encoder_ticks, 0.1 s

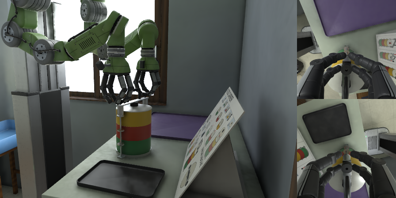R joints -1 -27 81 59 118 150 -54, 457 -192 228, -1 0 -100, -99 13 1, 17, tips 19 -17 145, 18 17 145, -18 20 146, -18 -19 146. L joints -25 -8 72 46 123 144 -40, 483 11 227, 0 0 -100, 99 -13 0, 3, tips 18 11 144, 18 -8 142, -18 -19 146, -18 20 146. Torso joints 824. Base. Camera 878 -874 384, -40 90 -19, 91 40 1
2039,1743,2974,2717,3391,3759,1435,17,19,-17,145,18,17,145,-18,20,146,-18,-19,146,1765,1962,2870,2575,3446,3688,1597,3,18,11,144,18,-8,142,-18,-19,146,-18,20,146,824,0,0,2048

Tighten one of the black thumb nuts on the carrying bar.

2039,1744,2973,2717,3391,3758,1436,6,19,-13,143,18,10,142,-18,10,142,-18,-9,142,1766,1963,2870,2574,3446,3688,1596,3,18,12,143,18,-8,142,-18,-8,142,-18,8,142,824,0,0,2048
